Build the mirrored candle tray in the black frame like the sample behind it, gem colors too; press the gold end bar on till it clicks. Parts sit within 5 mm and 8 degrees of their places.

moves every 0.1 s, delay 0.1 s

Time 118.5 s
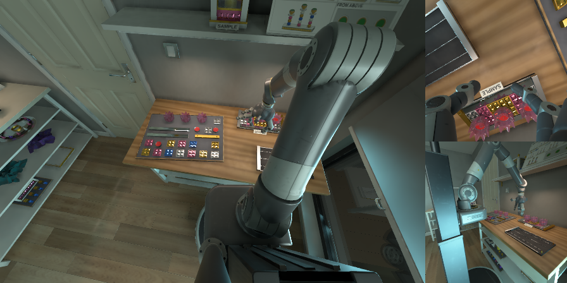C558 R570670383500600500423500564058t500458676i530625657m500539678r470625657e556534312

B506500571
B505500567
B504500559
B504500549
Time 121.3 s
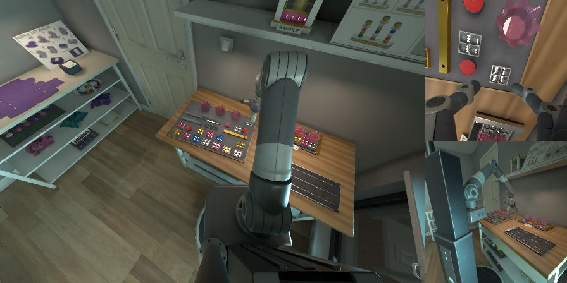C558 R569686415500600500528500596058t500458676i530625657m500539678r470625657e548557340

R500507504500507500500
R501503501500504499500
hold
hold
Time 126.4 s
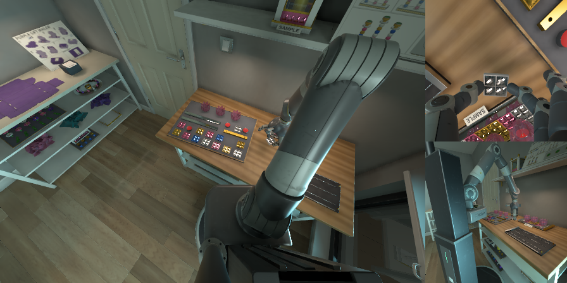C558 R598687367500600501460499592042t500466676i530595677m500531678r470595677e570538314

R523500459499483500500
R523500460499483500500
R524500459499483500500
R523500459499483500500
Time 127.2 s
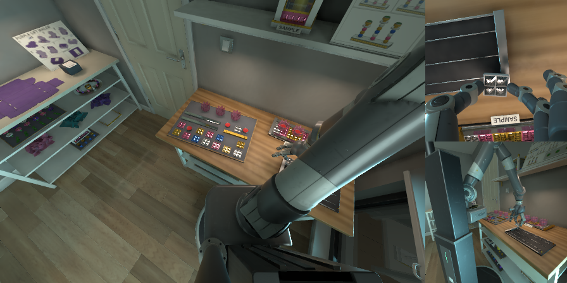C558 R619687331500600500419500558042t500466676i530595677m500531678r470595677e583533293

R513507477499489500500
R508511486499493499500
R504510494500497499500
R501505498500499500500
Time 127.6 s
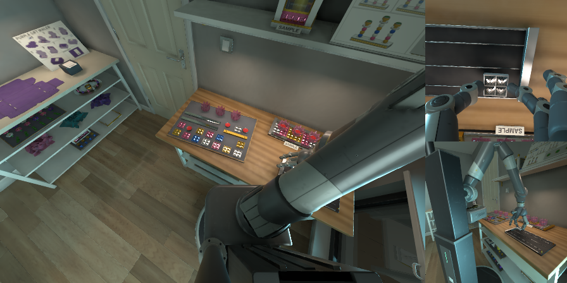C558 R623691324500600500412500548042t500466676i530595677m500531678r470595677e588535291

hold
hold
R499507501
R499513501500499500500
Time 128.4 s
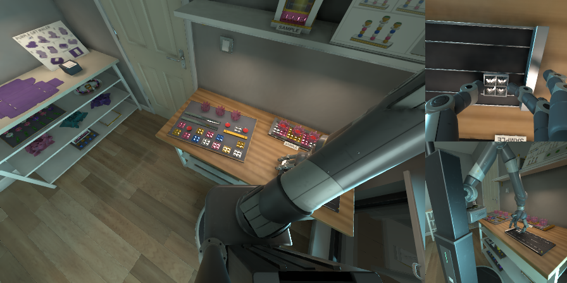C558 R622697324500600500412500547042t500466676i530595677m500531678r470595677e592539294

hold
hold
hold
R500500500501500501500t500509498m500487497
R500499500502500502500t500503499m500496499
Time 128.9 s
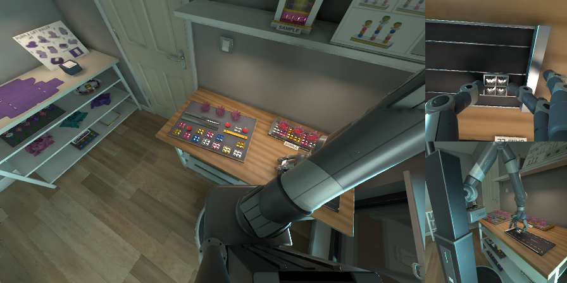C558 R623697324500600500412500547042t500466676i530595677m500531678r470595677e593539294

R501498499502500504500t500499500m500501500
R502497499503500507500t500498500m500502500
R503496499505500509500t500497500m500502500
R502495498506500510500t500496500m500503500
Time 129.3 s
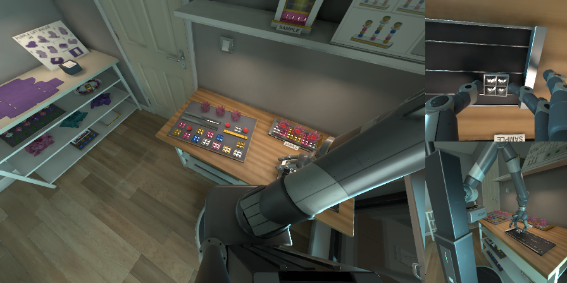C558 R623696324490599505412489547046t500464676i530595677m500533678r470595677e598540286

R497497502504500507500t500495500i500514492m500505500r500514492
R490500506i500521488r500521488
R485501509i500522486r500522486
R483500509500500499500i500514490r500514490
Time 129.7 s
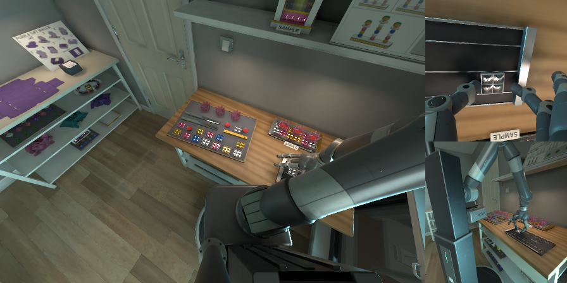C558 R619695326484598508413482546055t500459676i530615665m500538678r470615665e600541283

R486500507m500501500
R490501506i500505496r500505496
R495501503i500505496r500505496
Ri500504496r500504496
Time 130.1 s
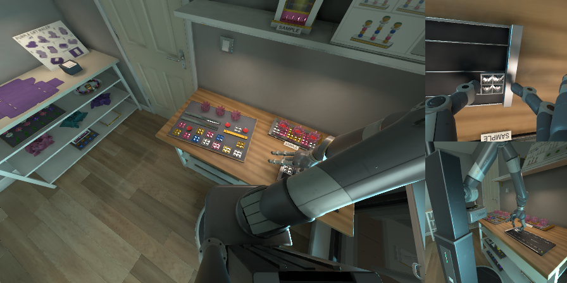C558 R615695328485599508413483546057t500458676i530622660m500538678r470622660e598540285

Ri500503497r500503497
Ri500504497r500504497
R499499500m500501500
R499491500i500503497r500503497
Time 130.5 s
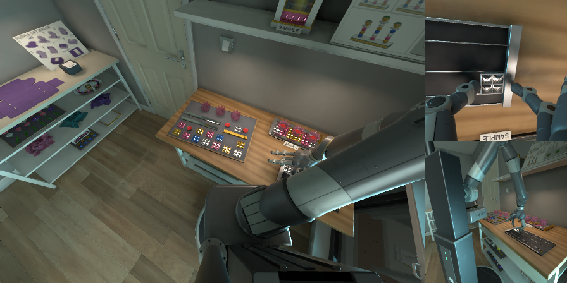C558 R614695328485599508413483546057t500458676i530624658m500539678r470624658e598540285

R497483501i500501499r500501499
R488480506500500499500
R477481512499500499500
R465486519499499499500
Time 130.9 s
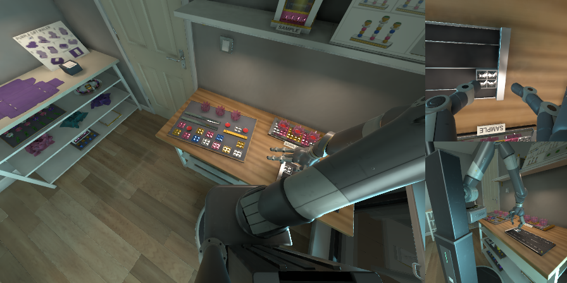C558 R609687331486599508413484546057t500458676i530625657m500539678r470625657e590534284

R457491523499499499500
R452496524499499499500
R451498524
R452499525500499499500
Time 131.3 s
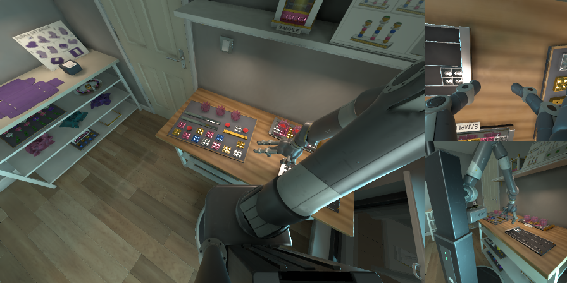C558 R589685341488599506412486546057t500458676i530625657m500539678r470625657e579531291

R451500524
R451500525500499499500
R452500525499499499500
R452500525
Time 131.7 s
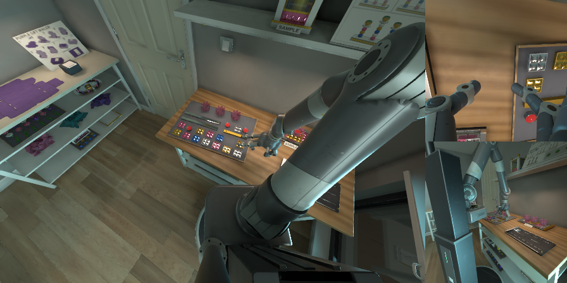C558 R567685352490599505411489545057t500458676i530625657m500539678r470625657e568530300

R452500524500499500500
R452500524500498499500
R451500525
R452500525500499499500
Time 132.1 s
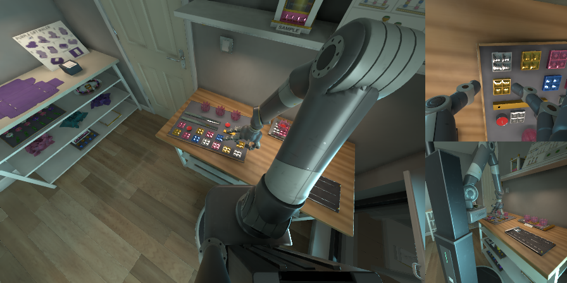C558 R545685363492600504410491543057t500458676i530625657m500539678r470625657e557532309

R452500524
R452500524500499500500
R452499525499499499500
R452500525500498499500
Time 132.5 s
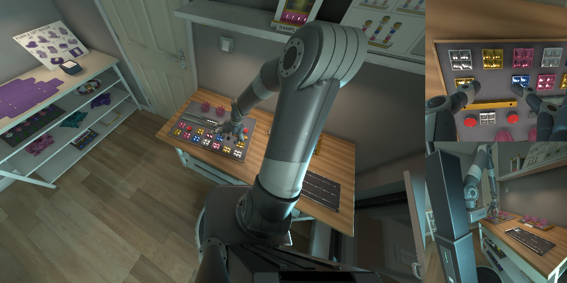C558 R523685374494600503410493542057t500458676i530625657m500539678r470625657e546536317

R451500525500499499500
R452499525500499499500
R452500525e471514515
R452500524500499500500e471516515
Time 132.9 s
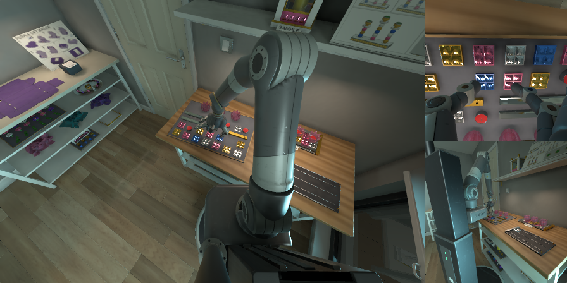C558 R502685385495600502409495541057t500458676i530625657m500539678r470625657e533542325

R451500524500499499500e473518515
R452500525500499499500
R452500524500499499500
R452500524500499499500
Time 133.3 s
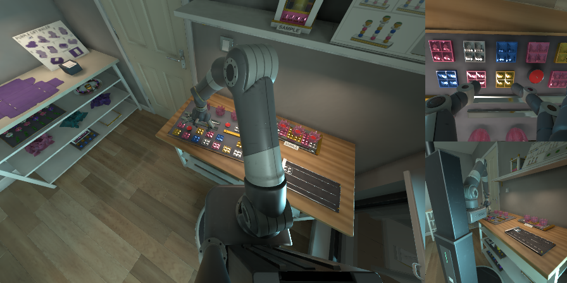C558 R480685396497600501408497540057t500458676i530625657m500539678r470625657e521551332

R452500525500499499500
R452500525
R453500524501499500500
R457501521501499499500
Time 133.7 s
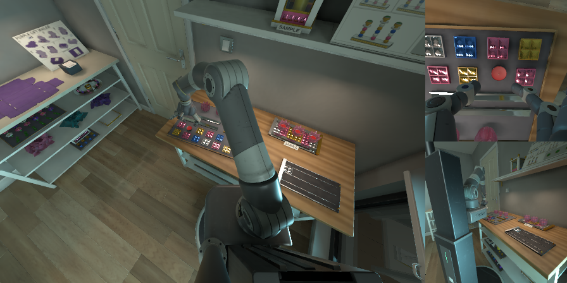C558 R458685406499600500408499538057t500458676i530625657m500539678r470625657e508564338

R463503518500499499500
R475507513
R487510508
R495506504
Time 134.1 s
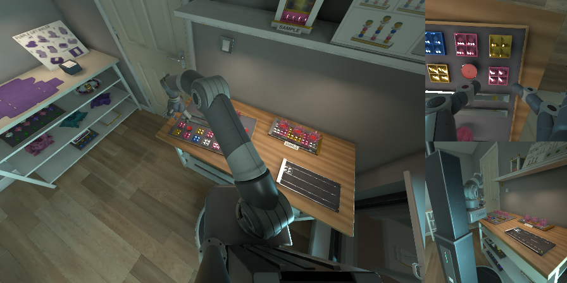C558 R446688412501600499407501538057t500459676i530625657m500539678r470625657e500577341

hold
R501500500
hold
hold
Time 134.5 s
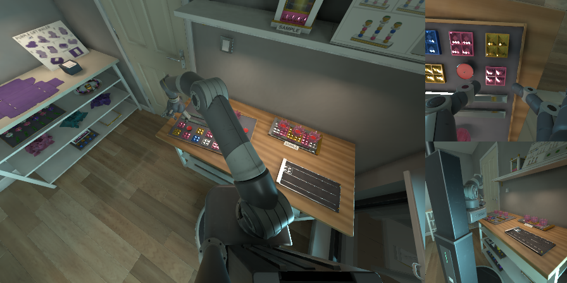C558 R446688413500600500407500538057t500459676i530625657m500539678r470625657e500577341

hold
R500506500500499500500
R501512500
R501516500
R501517500
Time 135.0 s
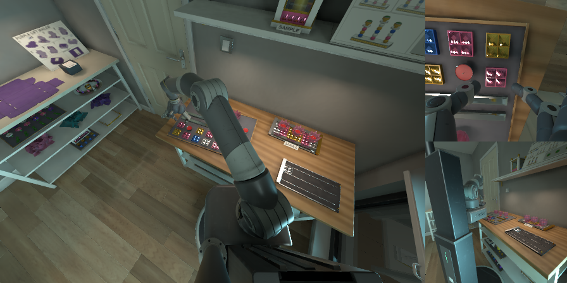C558 R446692413500600500407500537057t500459676i530625657m500539678r470625657e499579342

R501515499
R500511500
R500505500
hold
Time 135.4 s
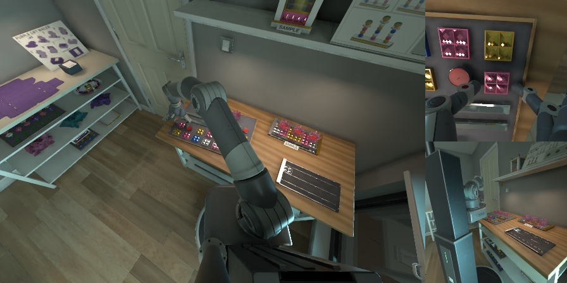C558 R446697413500600500407500537057t500459676i530625657m500539678r470625657e499582343

hold
Rt500499500
Rt500504500m500496500
Rt500505500
R500500500
Rt500505500m500496500
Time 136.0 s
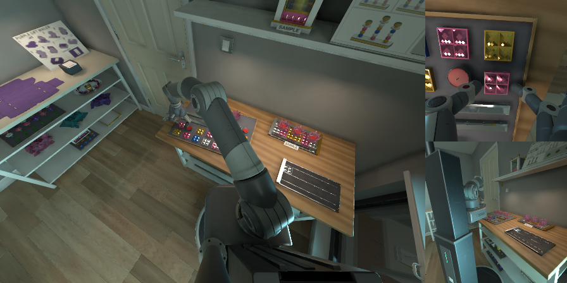C558 R446697413500600500407500537052t500462676i530625657m500537678r470625657e499582343

Rt500505500m500496500
Rt500505500m500496500
Rt500505500m500496500
Rt500502500m500498500
Rt500506498i500496504m500491498r500496504
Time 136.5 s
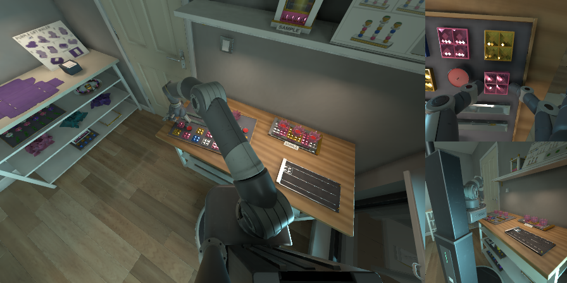C558 R446697413500600500407500537045t500465676i530625657m500534678r470625657e499582343

Rt500510497i500493506m500484496r500493506
R500499500t500511497i500493506m500482495r500493506
R501491500t500512497i500492506m500482495r500492506
R503483499i500492506m500482495r500492506
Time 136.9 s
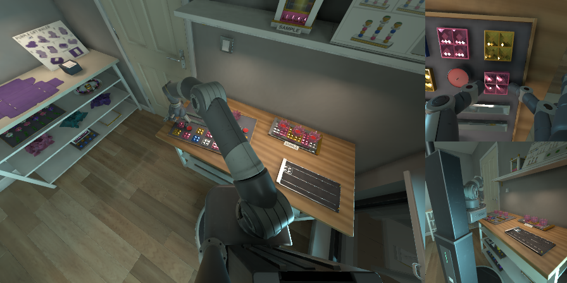C558 R446696412500600500407500537042t500466676i530617663m500532678r470617663e499581343

R511479494i500492506r500492506
R521480489i500492505r500492505
R534484483i500492505r500492505
R543490479500501501500i500493504r500492505
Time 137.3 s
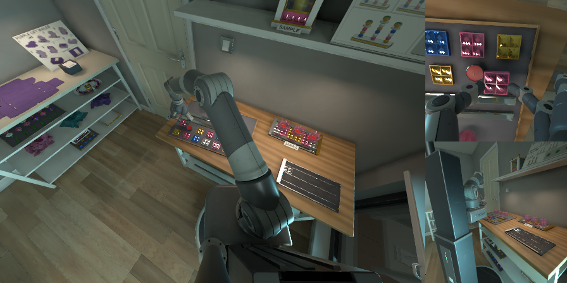C558 R455688408500600500407500537042t500467676i530607670m500532678r470607670e506568339

R547495476i500492504r500492504
R548497475
R548499475500501500500i500494503r500496502
R549500476i500494503r500495502
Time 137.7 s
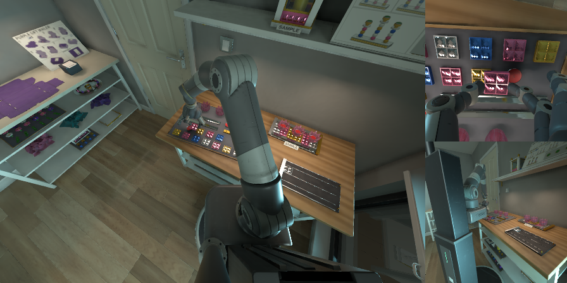C558 R477686397498600501408498538042t500467676i530599674m500532678r470599674e519553333

R549500476499501500500
R548500476
R548500475
R548500475500501500500
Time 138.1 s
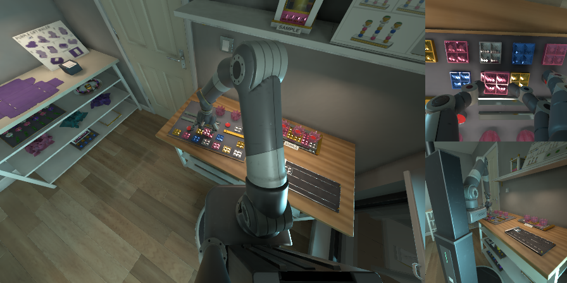C558 R499686386498600501408497539042t500467676i530595677m500532678r470595676e530544327

R549500476
R549499476499501500500
R548500475499501500500
R548500475500501500500
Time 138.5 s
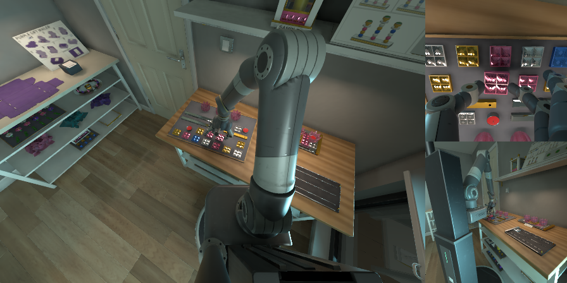C558 R520686376497600502409497541042t500467676i530595677m500532678r470595676e541537320

R549500476500501500500
R549500476
R548500476499501500500
R548500475500501500500
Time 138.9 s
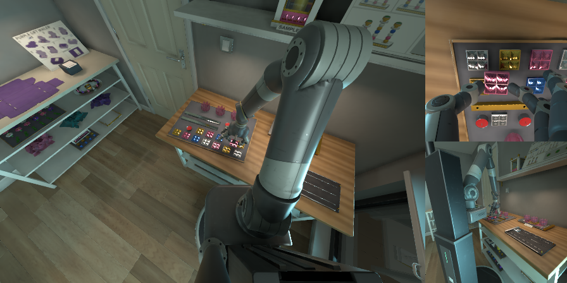C558 R542686365496600502409496542042t500467676i530595677m500532678r470595676e552533312

R548500475500501500500
R548499476500501500500
R548500476
R549500476500501500500
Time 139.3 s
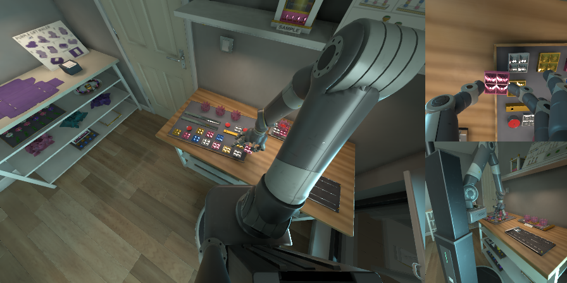C558 R564686354496600503410495543042t500467676i530595677m500532678r470595676e563531304

R549500475
R549500475500501500500
R548500476500501500500
R548500476500501500500
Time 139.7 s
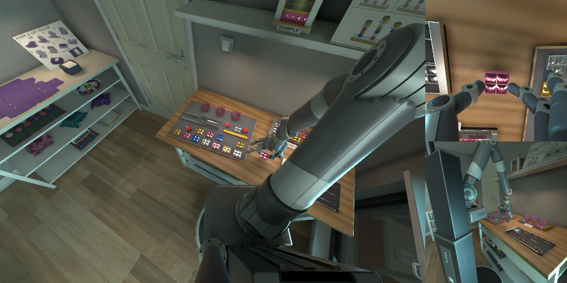C558 R586686343495600503410494544042t500467676i530595677m500532678r470595676e574531297

R548500476500501500500
R548500475
R548500475499501500500
R549499476500501500500
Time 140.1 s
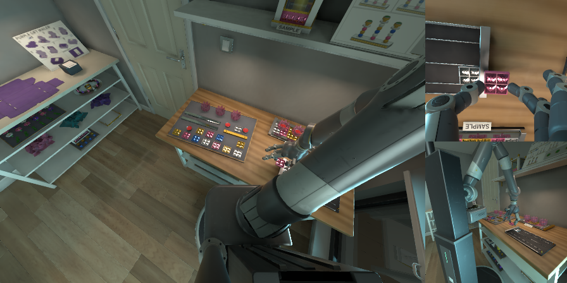C558 R608686332494600503411493545042t500467676i530595677m500532678r470595676e583532289

R548500476500501500500
R546500476500501500500
R540502479500501500500
R533506483
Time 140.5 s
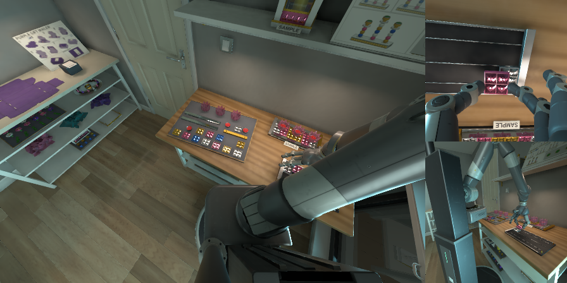C558 R628687322493600504411492546042t500467676i530595677m500532678r470595676e593535282

R521510490
R511511495500501499500
R503507499
R500502500
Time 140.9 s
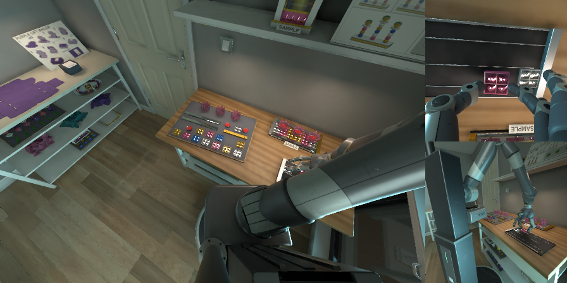C558 R634691319493600504412492547042t500467676i530595677m500532678r470595676e598539282

hold
hold
R500505500
R500511501499501500500
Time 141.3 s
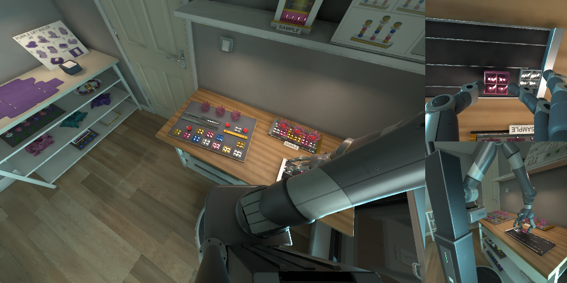C558 R634692319493600504412492547042t500467676i530595677m500532678r470595676e599539282

R500511501
R500508500500500500500
R499506499
R500504500
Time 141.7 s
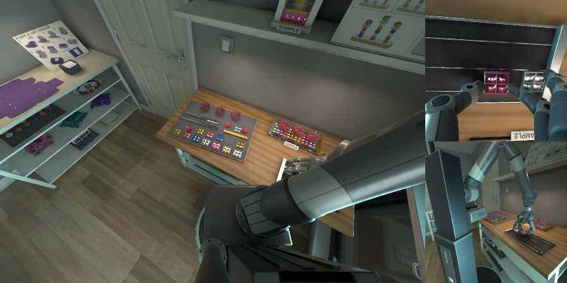C558 R634696319493600503412492547042t500467676i530595677m500532678r470595676e601542284

R500502500
hold
hold
hold
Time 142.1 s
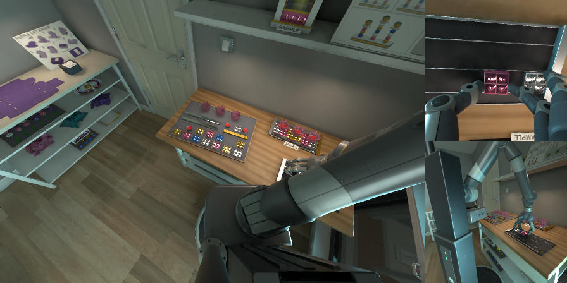C558 R634696319493600503412493547042t500467676i530595677m500532678r470595676e601542284

R500500500501500501500t500509498m500486497
R500499499501500502500t500503499m500495499
R500499499501500503500t500499500m500501500
R500499499501500503500t500498500m500502500
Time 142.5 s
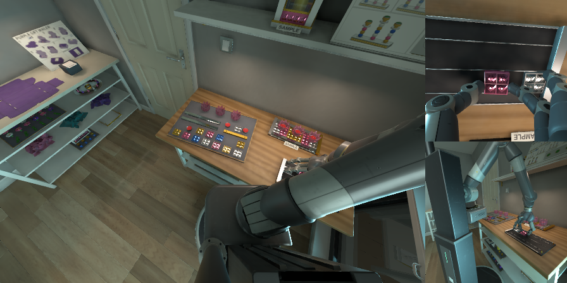C558 R634696319491599505412490547044t500466676i530595677m500533678r470595676e603542282

R499498498502501504500t500497500m500503500
R498498498503501505500t500496500m500504500
R495499500t500495500i500515492m500504500r500514493
R490499504501500501500t500496500i500522487r500520489
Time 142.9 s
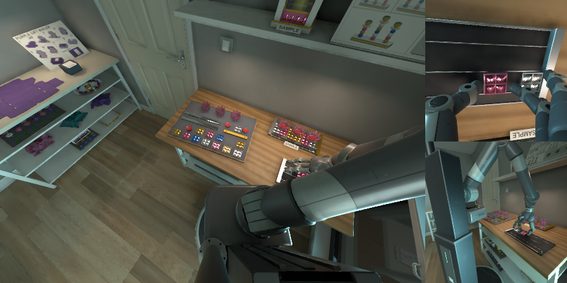C558 R633696319485599508414483548052t500462676i530598675m500537678r470598675e604543279

R485499508t500497500i500522486r500522486
R485500509i500515489r500515489
R487501507i500509492r500510492
R491500505i500506495r500506495
